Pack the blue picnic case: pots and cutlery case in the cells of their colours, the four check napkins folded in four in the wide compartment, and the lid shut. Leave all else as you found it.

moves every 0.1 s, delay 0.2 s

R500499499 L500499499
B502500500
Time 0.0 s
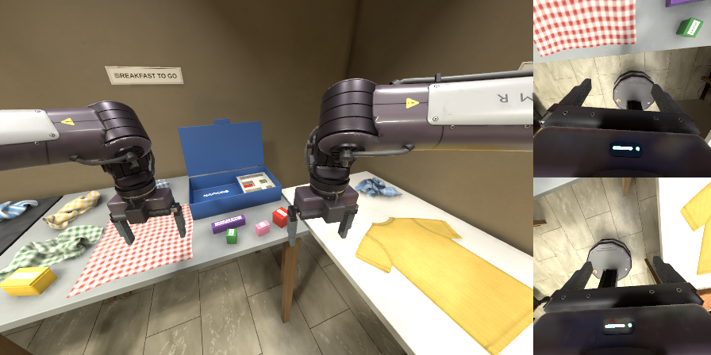C529 R528581321500600500598500519110e590505276 L431590328500600500598500519110e405510257 E489529

B506501500
B511501500
B517502500
B523503500
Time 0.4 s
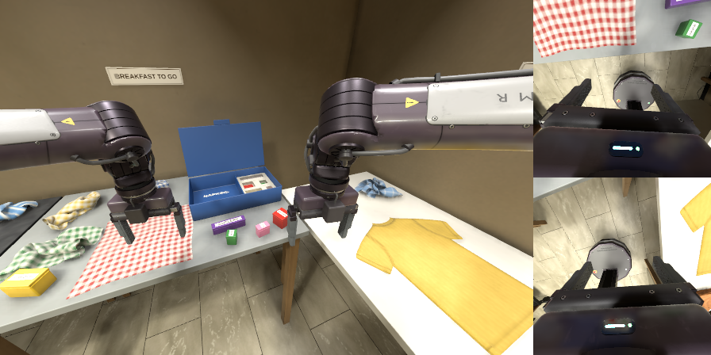C529 R528581321500600500598500519110e590505276 L431589328500600500598500519110e405510258 E489529

B528503500
B532504500
B537504500
B541504500
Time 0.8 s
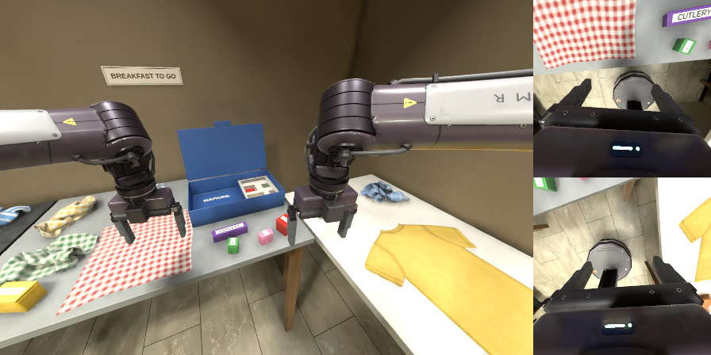C529 R528581321500600500598500519110e590505275 L431590328500600500598500519110e406511256 E489529

R500500499 L500500499 B544505500
B546506500
B549506500
B551506501
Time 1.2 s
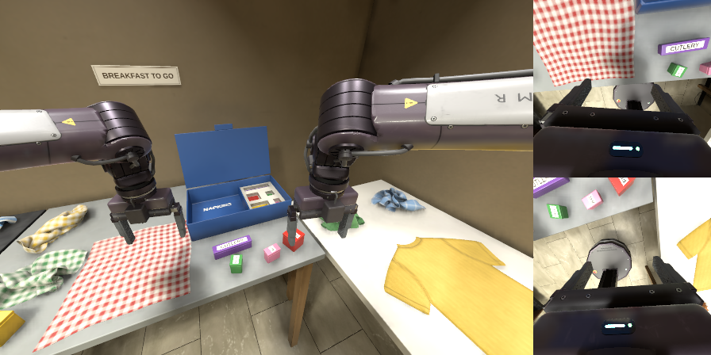C529 R528581321500600500598500519110e590505274 L431590328500600500598500519110e405510255 E489529

B552506501
B552505500
B552505500
B552506500
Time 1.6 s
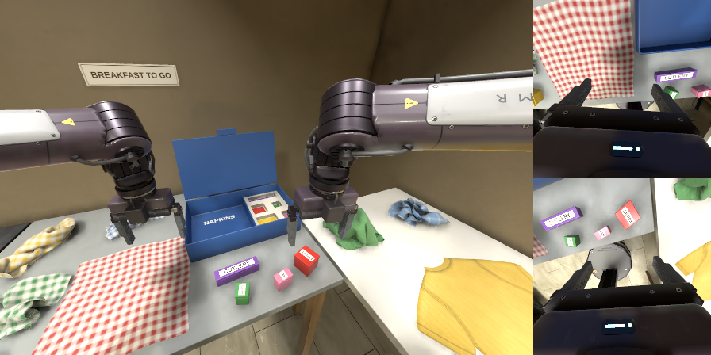C529 R528581321500600500598500519110e591505273 L431590328500600500598500519110e406511255 E489529

B550506500
B548506500
B545505500
B542505500
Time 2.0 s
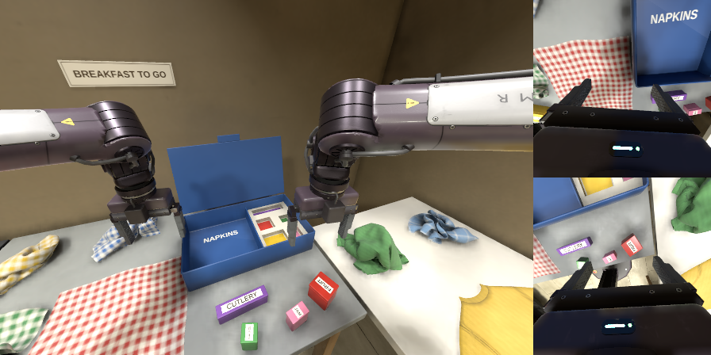C529 R528581320500600500598500519110e591505273 L431590328500600500598500519110e406510254 E489529

B539504500
B535504500
B530504500
B526503500
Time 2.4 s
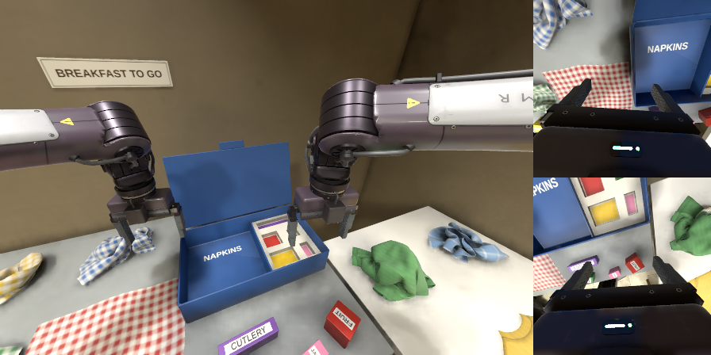C529 R528581320500600500598500519110e591505274 L431590328500600500598500519110e405510255 E489529

B521502500
B515502501
B509501500
hold
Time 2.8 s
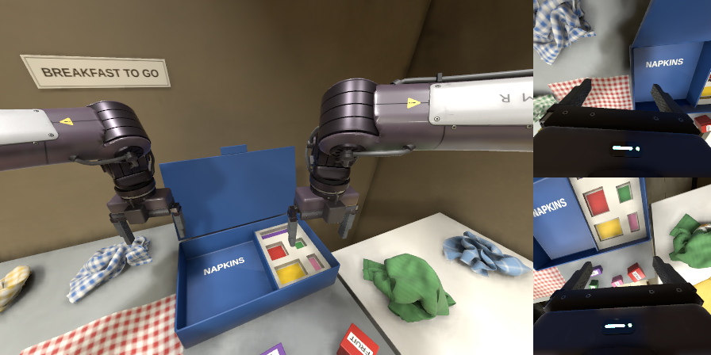C529 R528581320500600500598500519110e591504274 L431590328500600500598500519110e405510256 E489529

hold
hold
hold
hold
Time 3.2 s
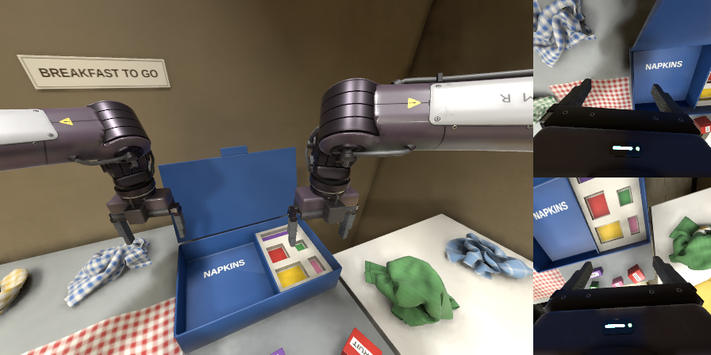C529 R528581320500600500598500519110e590505276 L431589328500600500598500519110e404510257 E489529

hold
hold
hold
E500501
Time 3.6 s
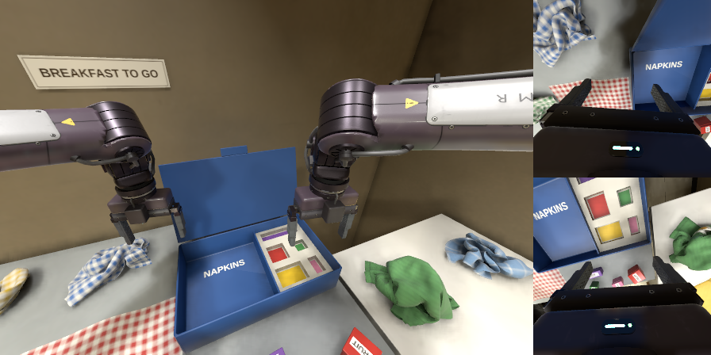C529 R528581321500600500598500519110e590505276 L431590328500600500598500519110e405510257 E489529

E502516
E505544
E508571
E509583
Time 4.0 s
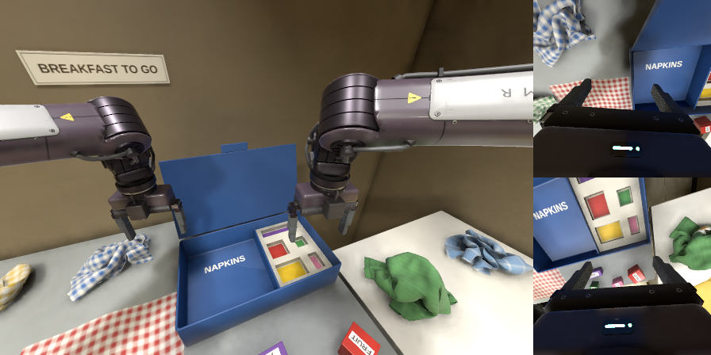C531 R529580321500600500598500519110e590504276 L432589328500600500598500519110e405510258 E490531

E508572
hold
hold
hold
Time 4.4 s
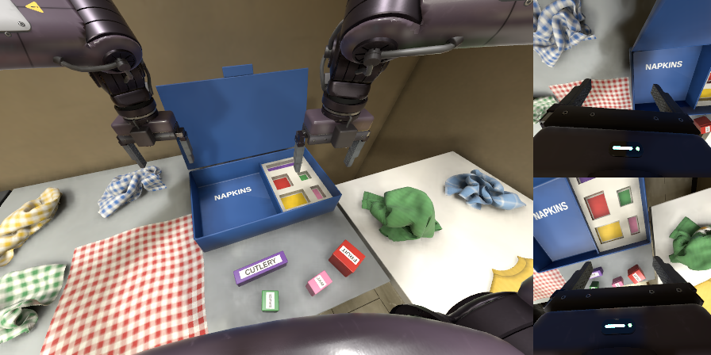C550 R532573322500600500599500515110e592496275 L435581334500600500599500515110e406502264 E492549

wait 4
R500500499 L500500499
hold
Re499498504 Le500499503
Re500495505 Le499496504
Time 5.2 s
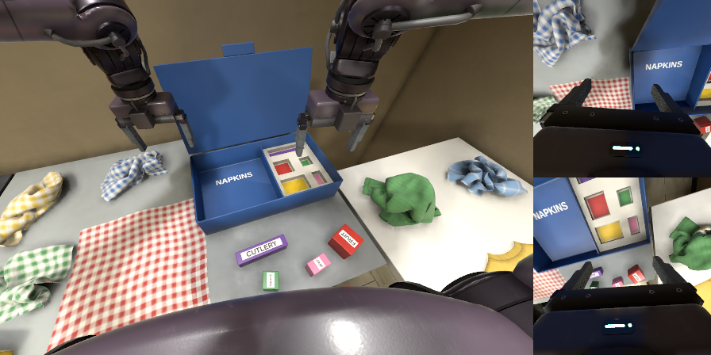C552 R532572323500600500599500515110e592495275 L436581334500600500599500515110e406501265 E492552

R500500499e500494505 L500500499e499495504
Re500494506 Le499495505
Re501492507 Le498494505
Re501490507 Le498492506
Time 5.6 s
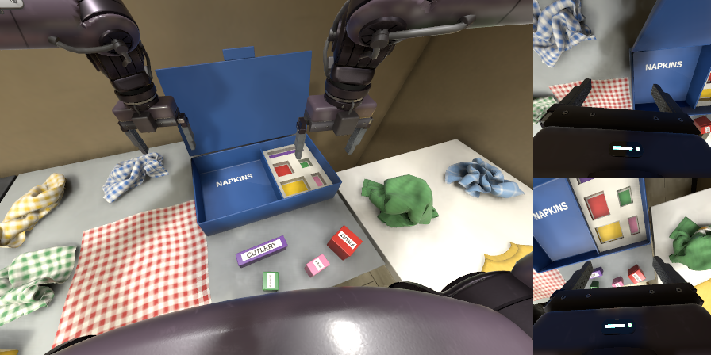C552 R532575323500600500599500515110e592496276 L436583335500600500599500515110e405502266 E492552

Re500489508 Le498491506
Re500489509 Le498491507
Re500488509 Le498490507
Re500487509 L500500499e498489507
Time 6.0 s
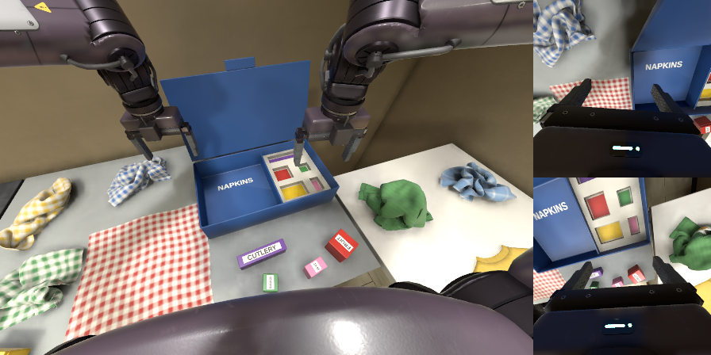C553 R532581323500600500599500515110e593499279 L436590335500600500599500515110e404505267 E492552

R500500499e499487510 Le498489508
Re499487510 Le498489508
Re499487510 Le499489508
Re498487510 Le499489508
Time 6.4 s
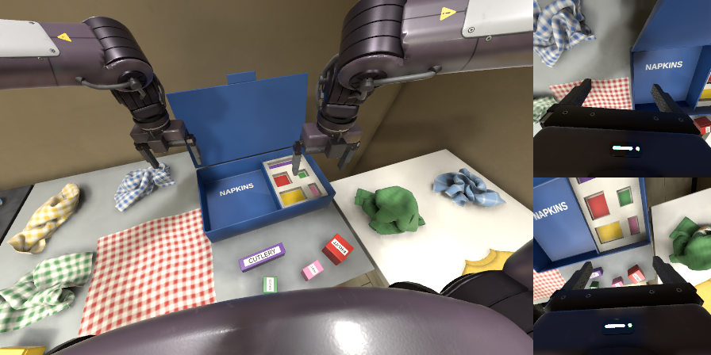C553 R532590323500600500599500515110e594502282 L436599335500600500599500515110e402509269 E492552

Re498487510 Le499490508
Re497487510 Le500490508
Re497487510 Le500490508
Re496487510 Le501489508
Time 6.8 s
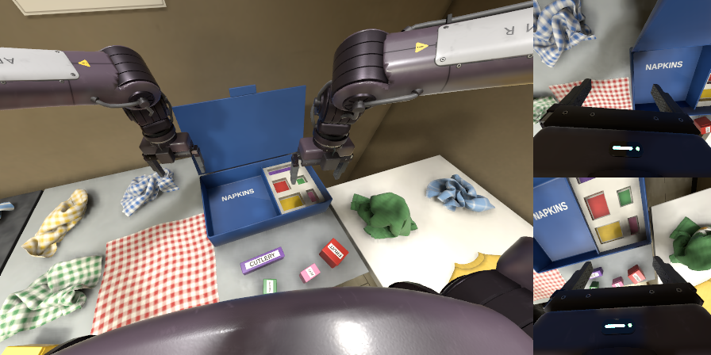C553 R532599323500600500599500515110e594505286 L436608334500600500599500515110e401513272 E492552

Re496487510 Le501489508
Re496488510 Le501491508
Re496490509 Le501492507
Re497492507 Le502494506
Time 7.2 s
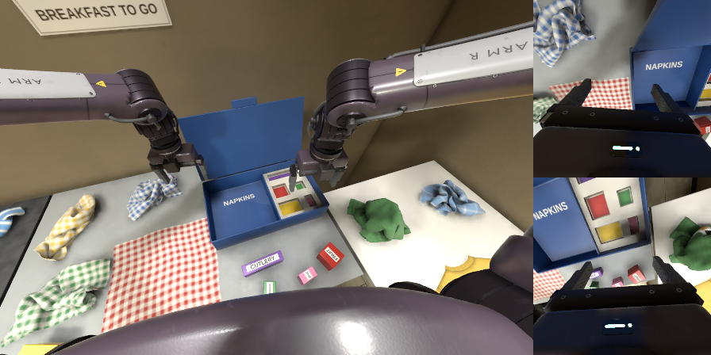C553 R532609322500600500599500515110e593508289 L436617334500600500599500515110e401517275 E492552

Re497493506 L500498499e502495505
R500498499e497495505 Le502496505
Re498496504 Le502497504
hold
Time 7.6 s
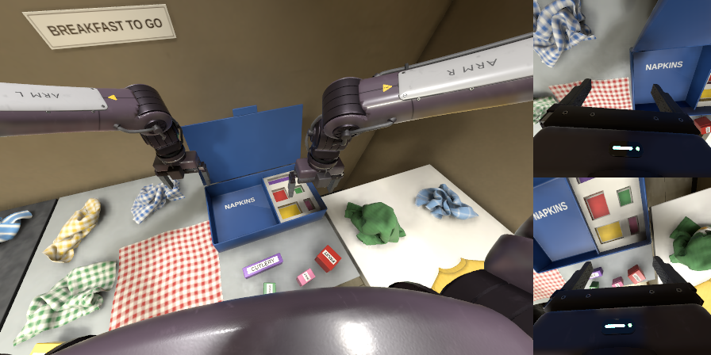C553 R532615322500600500599500515110e592510292 L436624334500600500599500515110e401520276 E492552

hold
hold
hold
R496501492500493500460e498503506
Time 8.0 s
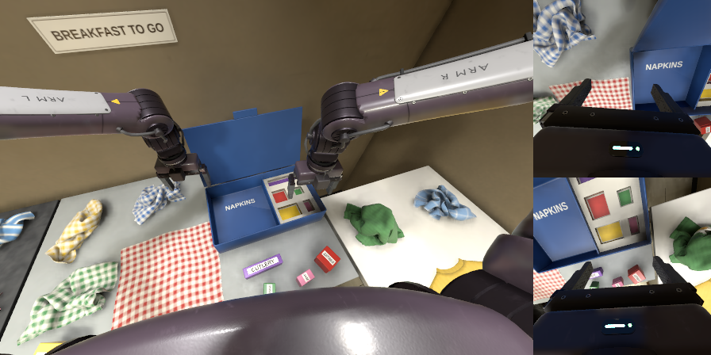C553 R532617322500600500599500515110e592511293 L436625334500600500599500515110e401520277 E492552

R491504486500485500460e498508510
R488506485500483500460e497511511
R488506485500483500460e496514511
R489506485500483500466e496512510
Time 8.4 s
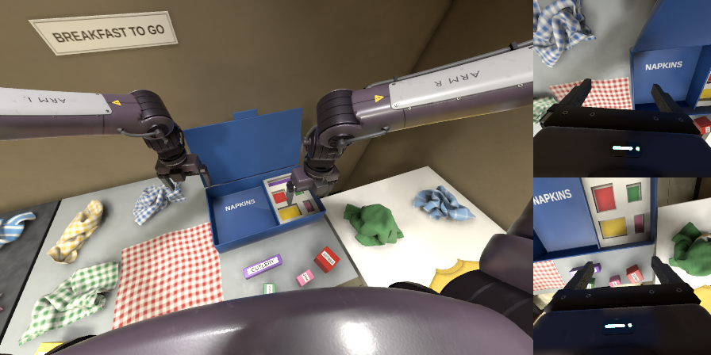C553 R530619319500600500596500529098e592513295 L436626334500600500599500515110e401521277 E492552

R489506485500484500500e495511510
R489505485500484500500
R489505485500483500500
R488505485500483500500
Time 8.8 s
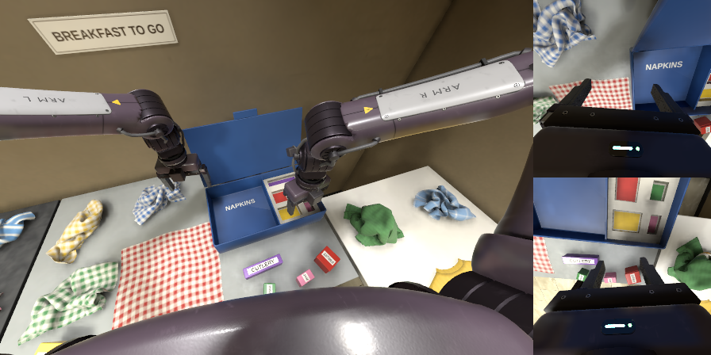C553 R525621313500600500585500553057e590518299 L436626334500600500599500515110e401521277 E492552

R488506485500483500500
R489506485500483500500
R489505486500483500500 L501499499
R489505486500484501500
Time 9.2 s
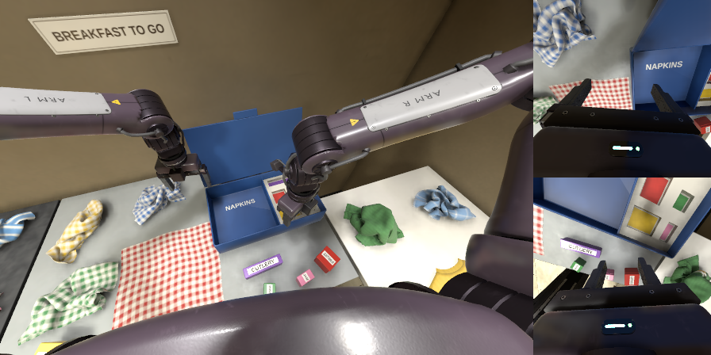C553 R519624306501600500568500573057e585518302 L436626334500600500599500515110e401521277 E492552

R489506485500484501500e484498505
R489506485500483500500e482498506
R489506485500483500500e482501506
R489506485500484500500
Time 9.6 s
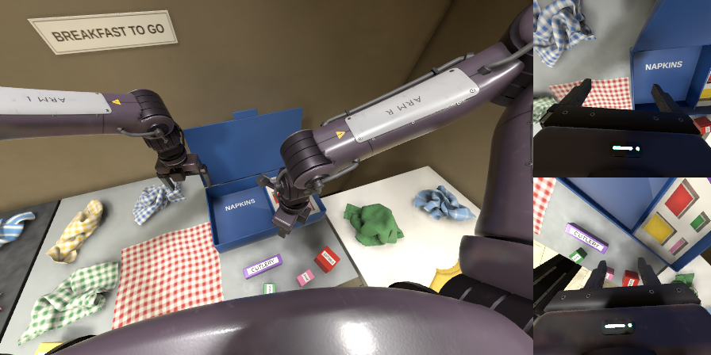C553 R514627300500600500547500588057e578518304 L436626334500600500599500515110e401521277 E492552

R489505486500484500500
R489505485500483500500
R489506485500483500500
R489506485500483501500
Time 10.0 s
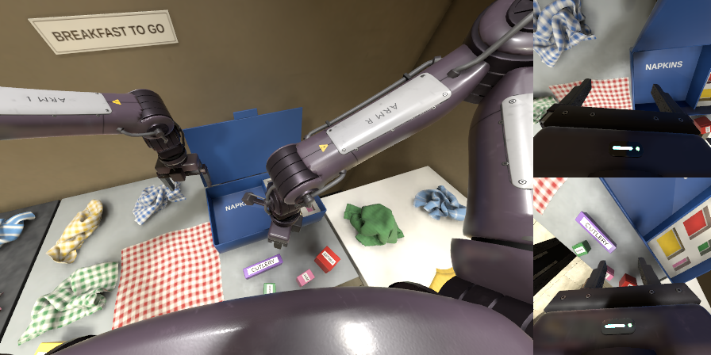C553 R509630294501600500522500597057e570518307 L436626334500600500599500515110e401521277 E492552

R489506485500483501500
R490506486500483500500e479500502
R489506486500484500500
R489507486500484500500
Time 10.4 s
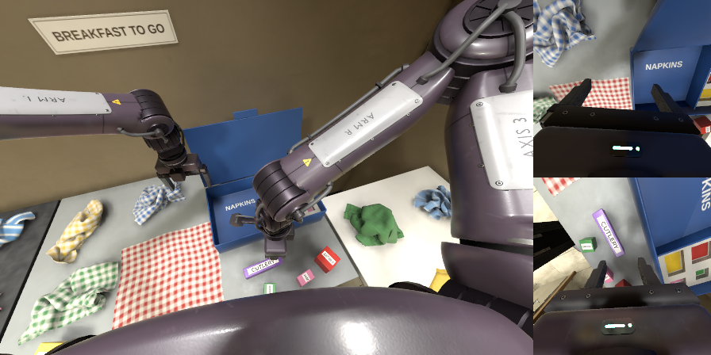C553 R504633288500600500496500600057e562520309 L436626334500600500599500515110e401521277 E492552

R491510487500484500500
R492517489500488501500
R493523491500492501500
R495527492500493500500e478518504 L501499499
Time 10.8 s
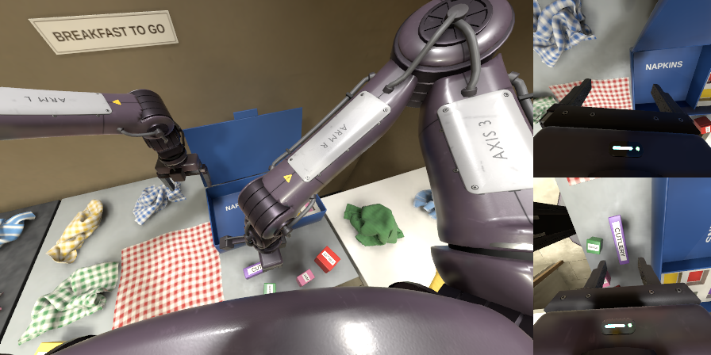C552 R500637282500600500471500596057e552521310 L436626334500600500599500515110e401521277 E492552

R496527493501494500500e479517503
R497516495
R500504498
hold
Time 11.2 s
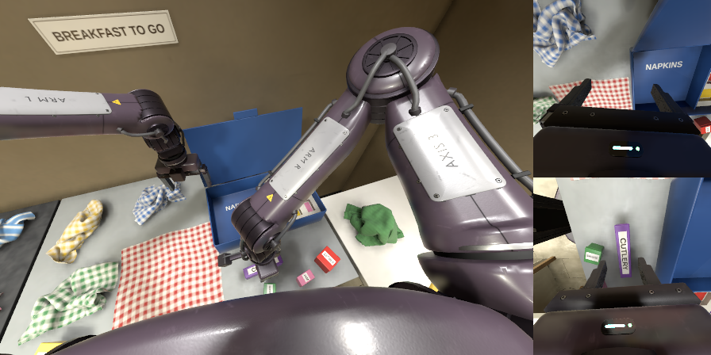C553 R497649279500600500462500593057e542529311 L436626334500600500599500515110e401521277 E492552

hold
hold
hold
hold
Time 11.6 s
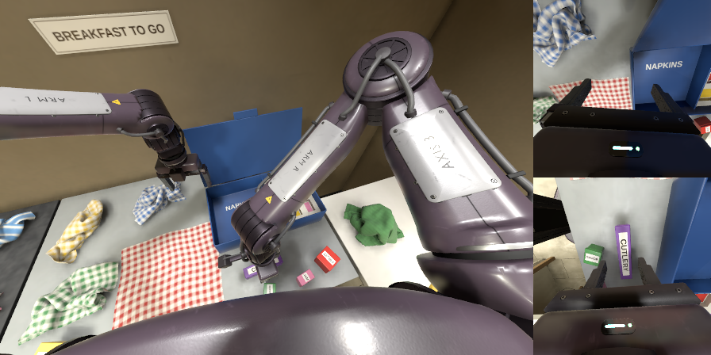C553 R497649279500600500462500593057e541530311 L436626334500600500599500515110e401521277 E492552

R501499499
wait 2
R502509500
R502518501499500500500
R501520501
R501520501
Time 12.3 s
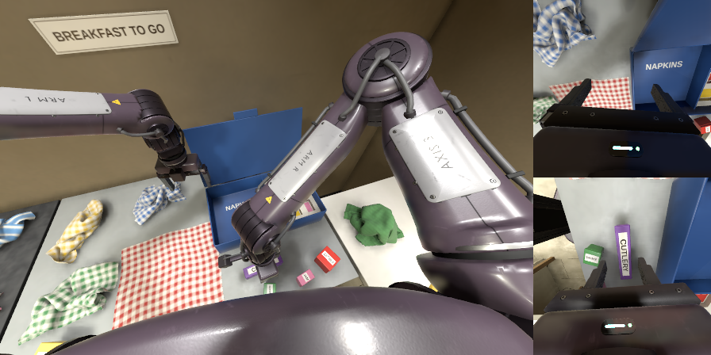C552 R497651279500600500462500593057e541531312 L436626334500600500599500515110e401521277 E492552

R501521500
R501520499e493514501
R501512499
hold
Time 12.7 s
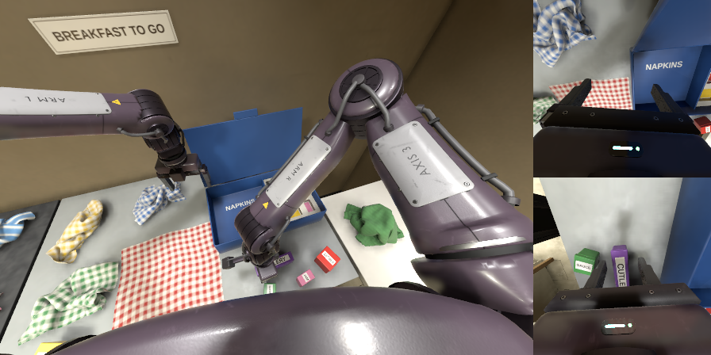C553 R497660280500600499462501593057e539539313 L436626334500600500599500515110e401521277 E492552

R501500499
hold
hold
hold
